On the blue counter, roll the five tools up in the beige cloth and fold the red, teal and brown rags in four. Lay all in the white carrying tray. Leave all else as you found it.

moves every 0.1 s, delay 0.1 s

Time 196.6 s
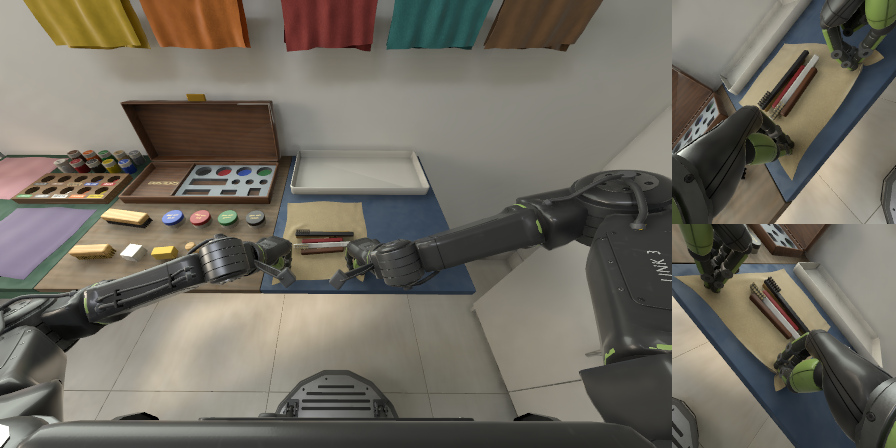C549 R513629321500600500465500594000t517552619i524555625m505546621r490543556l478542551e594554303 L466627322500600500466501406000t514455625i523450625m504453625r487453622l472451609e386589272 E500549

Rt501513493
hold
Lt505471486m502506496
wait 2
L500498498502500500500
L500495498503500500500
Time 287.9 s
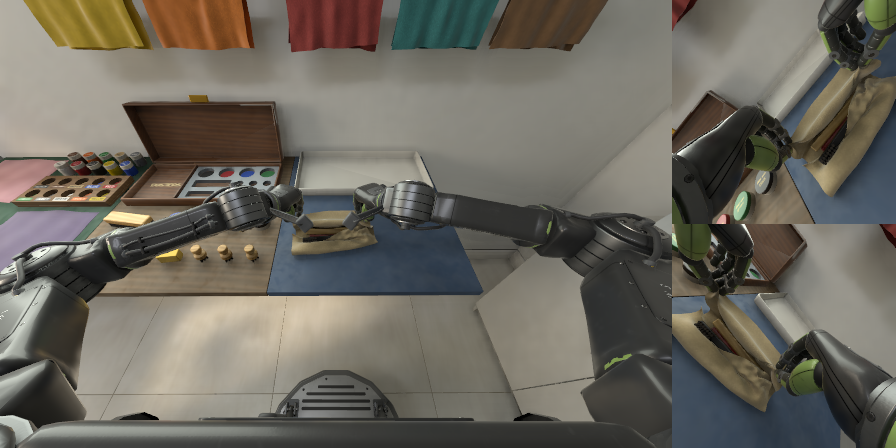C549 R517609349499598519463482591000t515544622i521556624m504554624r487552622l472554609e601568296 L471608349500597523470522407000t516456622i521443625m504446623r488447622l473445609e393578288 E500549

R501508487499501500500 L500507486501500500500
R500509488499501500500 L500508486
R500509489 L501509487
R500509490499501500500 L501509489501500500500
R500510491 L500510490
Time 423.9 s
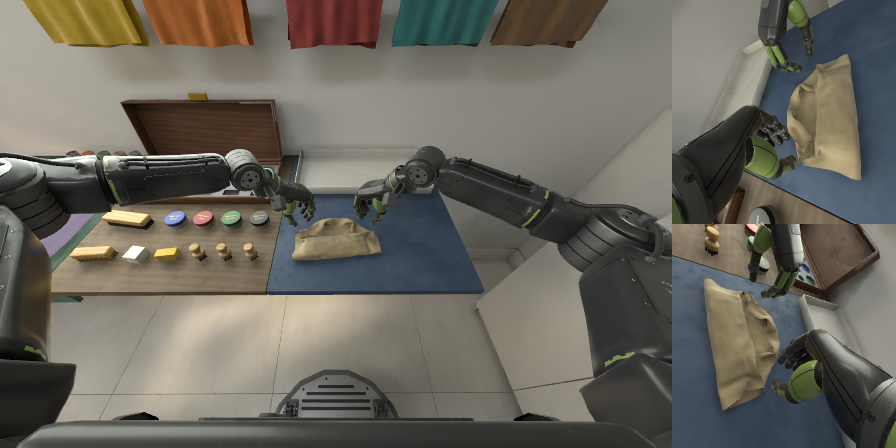C549 R522616356503600498421504561026t515527624i521567625m504567625r488568622l472570609e600566297 L474614355498600498422497438026t515473625i521433625m504433625r487432622l472430609e398546298 E500549

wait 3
R501499498
hold
hold
R498499500500499501500t500501500i500499500m500499500r500499500l500499500 L500500498499496501500t500498500i500502500m500502500r500502500l500503500
R495500500500498501500t500504499 L501501498499492501500t500495499
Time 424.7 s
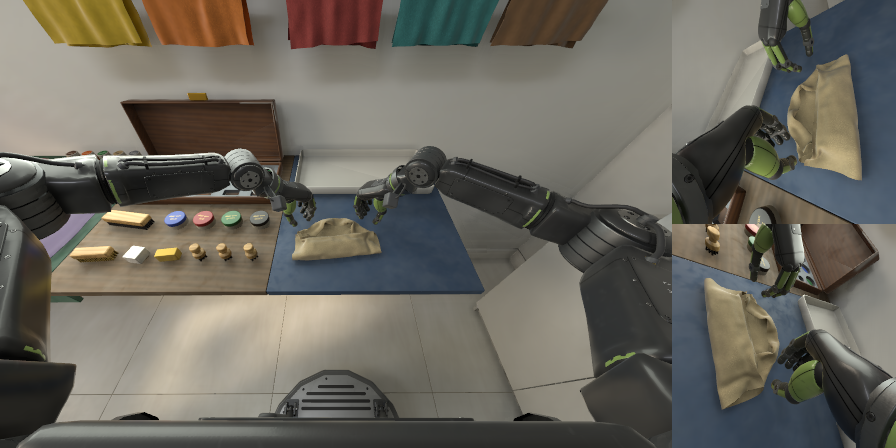C549 R523616356503600498421504561026t515527624i521567625m504567625r488568622l472570609e600566297 L475614355498600498422497438026t515473625i521433625m504433625r487432622l472430609e398546298 E500549

R492501500501497501500t500501500i500501500m500501500 L502501498499488501500t500499500i500501500m500501500r500502500
R491501500501496502500i500499500m500499500 L503501498498485502500t500499500i500501500m500501500
R490501500501496502500m500499500 L503502497498484502500t500501500
R490501500501495501500t500499500i500499500m500499500e493501504 L503502497498484502500
R490501500501495501500e492500505 L502502497497484502500
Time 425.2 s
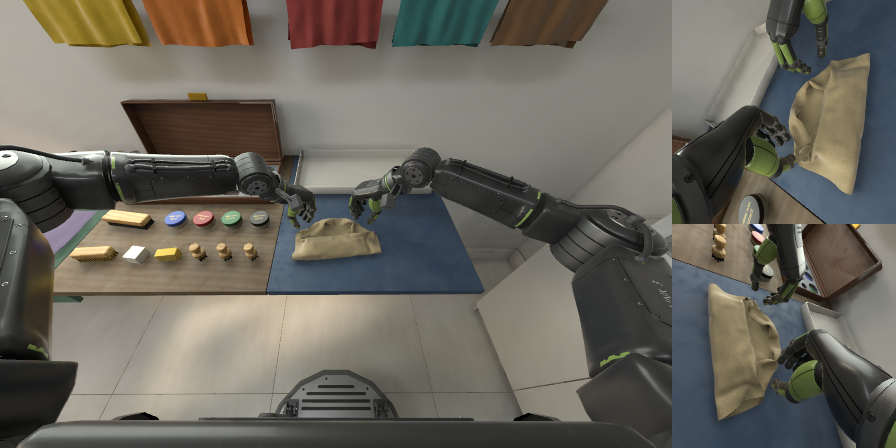C549 R518616357500600499417501556024t515528624i521566625m504566625r488567622l472569609e598568298 L475616354496600494439492421021t515471624i521435625m504435625r487435622l472433609e400544299 E500549

R490501501501496502500e493501504 L503502497497485502500
R491502500501497501500 L502503498498486502500
R493502500501497500500 L502503498498488502500
R494503500502497500500 L501504498498491501500
R495504500502498500500 L501504499499493501500
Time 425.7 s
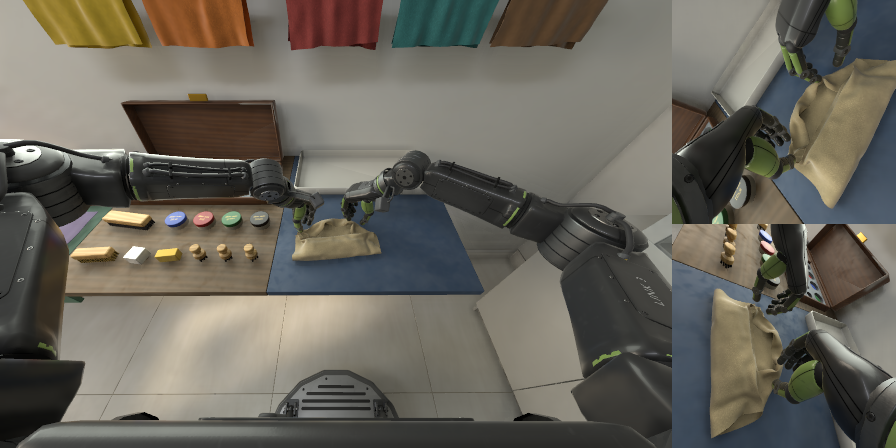C549 R513619357499600500413499550024t515527624i521566625m504566625r488567622l472569609e594569300 L476618353495599487462486408021t515471624i521435625m504435625r487435622l472433609e405543302 E500549

R496505499503498500500 L501505498499493501500
R497505499503499500500 L501505498498494501500
R497504499502499500500 L500505499498496500500e506500503
R497503499502499500500 L501503499499497500500
L500501499
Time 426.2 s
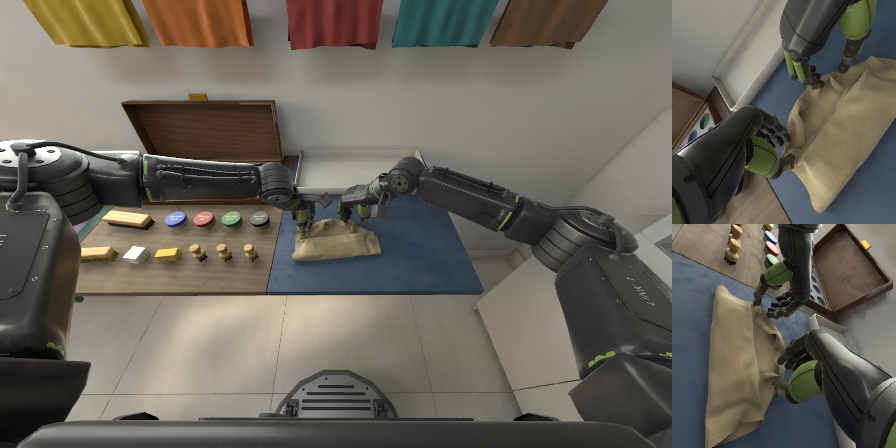C549 R511621358499600505412497547024t515527624i521566625m504566625r488567622l472569609e593571300 L477621352496599483474483405021t515471624i521435625m504435625r487435622l472433609e408544304 E500549

L500499499
hold
hold
R501502499 L500501499
R501506499 L500504499
R501508499 L501505498
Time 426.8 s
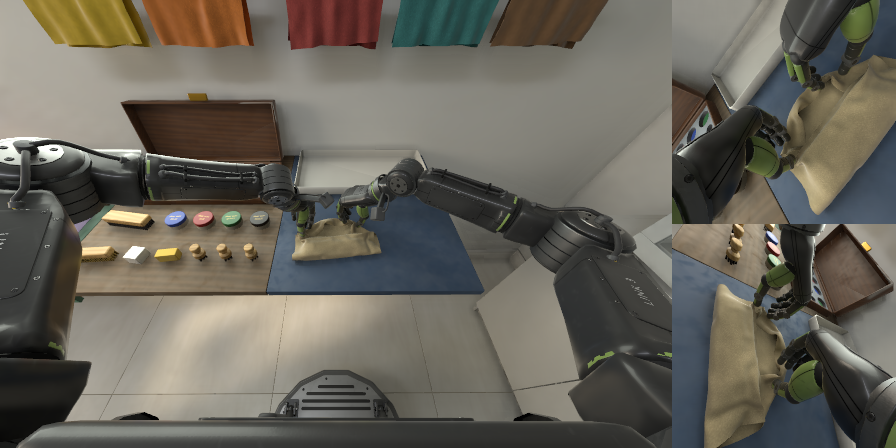C549 R511622358499600506411496546024t515527624i521566625m504566625r488567622l472569609e593571300 L477622352496598483475483405021t515471624i521435625m504435625r487435622l472433609e408544304 E500549

R500508499 L501505498
R500506499 L500505499
R500504499 L500503499
R500502499 L500501499
hold
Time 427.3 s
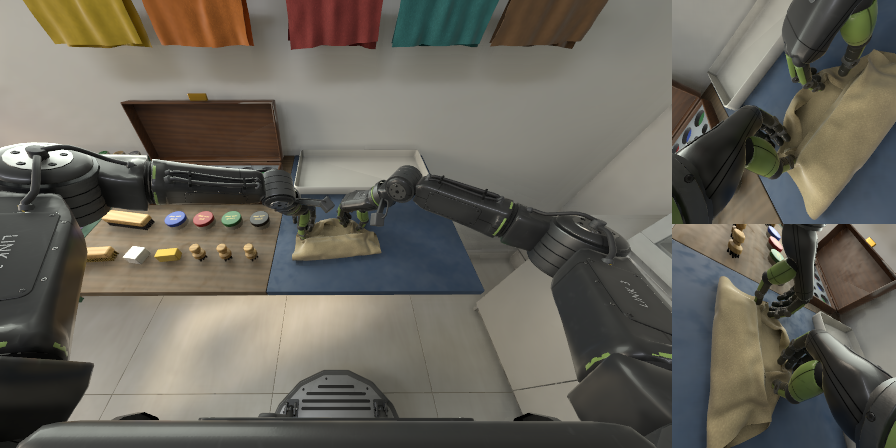C549 R511626358499600506411496546024t515527624i521566625m504566625r488567622l472569609e593573299 L477625352496599483475483405021t515471624i521436625m504435625r487435622l472433609e409546304 E500549

hold
Rt500504500i500496500m500496500r500496500l500496500 Lt500496500i500503500m500504500r500504500l500503500
Rt501507499m500499500r500494500l500494500 Lt501493498i500503499m500502499r500506500l500506500
Rt501514496i499493498m500497499r500494500l500494500 Lt501486496i500507498m500504498r500506500
Rt502519494i499490497m500495498r500495500l500495500 Lt502482494i500509497m500505498r500504500l500505500
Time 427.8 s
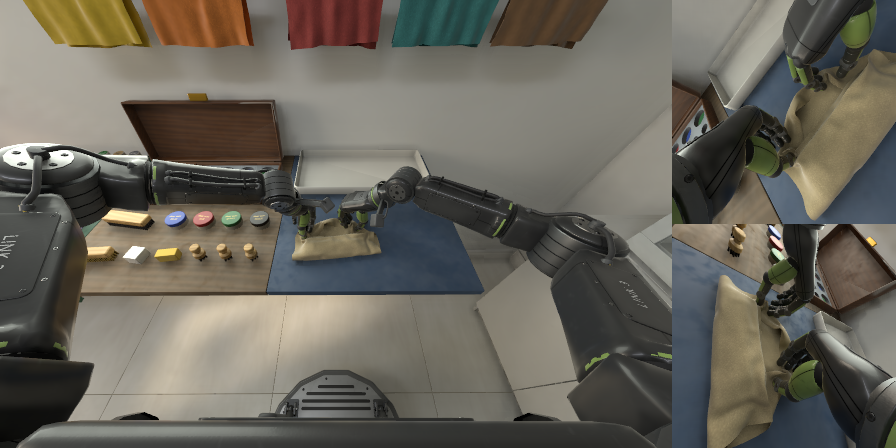C549 R511627358499600506411496546016t515532624i521562625m504564625r488562622l472564609e593573299 L477625352496599483475483405013t516466623i521439624m504438625r487439622l472437609e409546304 E500549

hold
L500499499r500502500
Ri500496499m500497500r500498500l500498500 Lm500502500r500502500
Rt500505499 Li499506499r500502500l501501500
Ri500495499m500497500r500498500l500498500 Lt501492498m500502500r500502500l501502500
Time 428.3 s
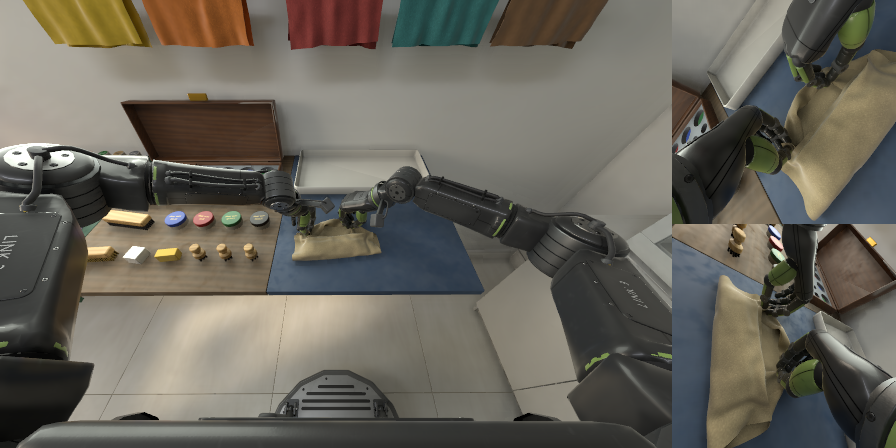C549 R511627358499600506411496546000t516546620i520556623m504558623r488558622l472560609e593573299 L477625352496598483475483405000t516456620i521443624m504443623r487443622l472441609e409546304 E500549

Rt501506498i500494498r500498500l501498500 Lt501492497i500507498
Rt501507498i500493498m500497500r500497500l501497500 Lt501491497i500508498m500502500r500502500l500502500
Lt501491496i500509497m500503499r500502500l500502500
Ri499492498r500498500l500498500
Rt501508497m500498500r500498500l500498500 Lt501490496i499509497m500502500r500502500l500502500
Ri499491497
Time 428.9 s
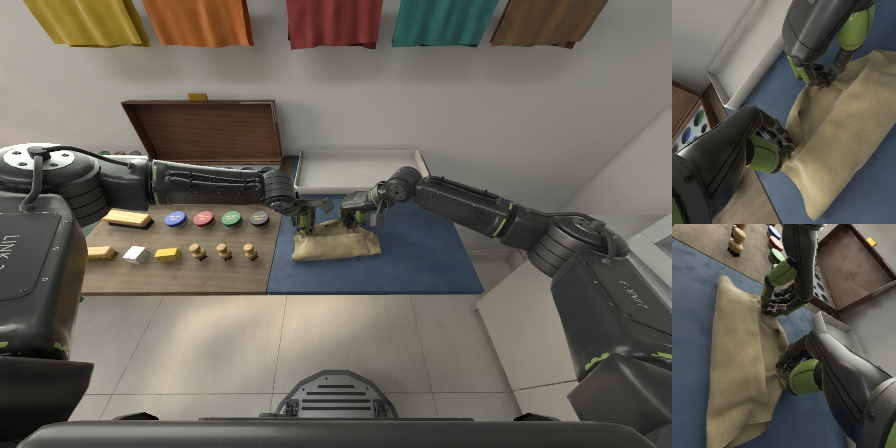C549 R511627358499600506411496546000t516547621i521556625m504555624r488554622l473556609e593573299 L477625352496598483475483405000t516456621i521443625m504447623r487446622l473444609e409546304 E500549

Rt501509496m500497499r500498500l500498500
Ri500490497 Lt501489496i499510497m500501500l500501500
Lr500501500
Rr500499499l500499500
Rt502510496 Lt502488495i500511496m500501499r500501500l500501500
Ri499490496r500499500 Lm500502500r500501500
hold
Rm501498500 Lm500501500
Rl500499500 Lt501487495r500501500l500501500
hold
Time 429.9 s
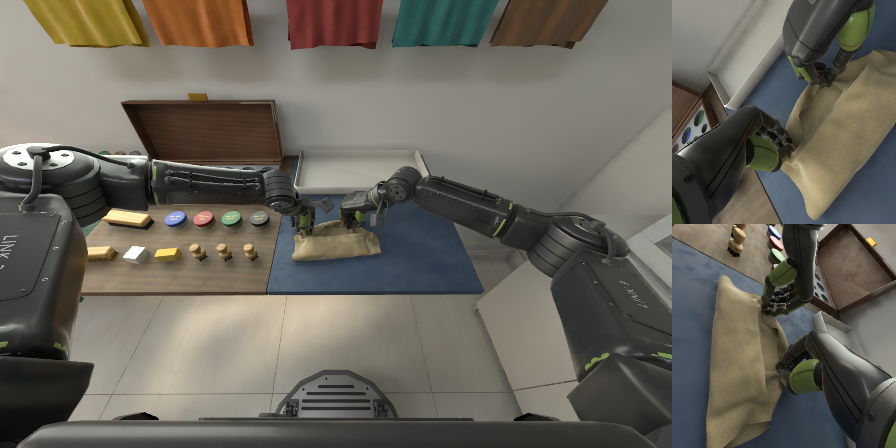C549 R511627358499600506411496546000t515547621i521555625m504552623r488551622l472553609e593573299 L477625352496598483475483405000t516456622i521443625m504449624r487449622l472447609e409546304 E500549

Rm500498499r500499500
Li499512496
R500498499 L500499500m500501500
R500497501 L500498501501500500500
R501496503498501501500 L500496502501501500500m500502499
R501495504 L499494502502502500500r500501500l500501500
R501494504498502501500 L499493503502502499500
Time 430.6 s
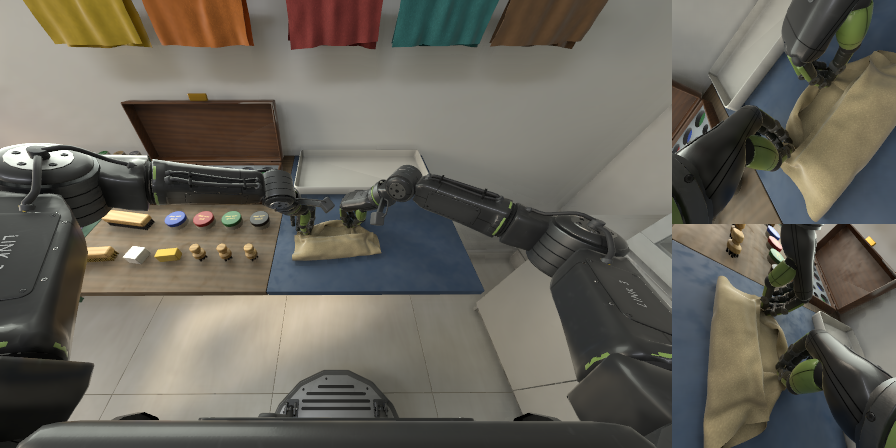C549 R511626358498600505412496547000t515547621i521555625m504552624r488550622l472552609e593573300 L477625353496599484474483405000t516456622i521443626m504449624r487450622l472448609e409546304 E500549

R501493504498502501500 L499493503502502499500t501487495
R502493505498502501500 L499493504
R502492507499503500500 L499492506502502500500
R503491508499504500500 L498491508502504499500t501487494i499513495
R504490509499506500500 L497490510501505499500
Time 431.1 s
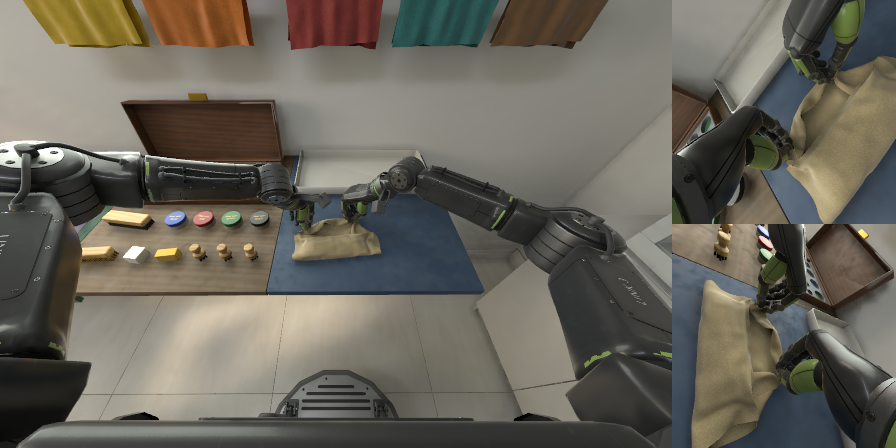C549 R512623362497600501414497550000t516547621i521555625m504552624r488550622l472552609e591572301 L477621356496599488471487405000t516455622i521443626m504450623r487451622l472449609e408545303 E500549

R504489510500507499500 L497489512501505499500
R504488511500507498500t499496503i500496500m500498502r500497500l500497500 L497489512502505500500
R505489511500507499500 L497489512502505500500
R504489510500506499500t500496502i500497500m500502501r500502500l500502500 L497490512502505499500
R504490508500506499500t501506498i500493498m500498499 L497491511501504499500
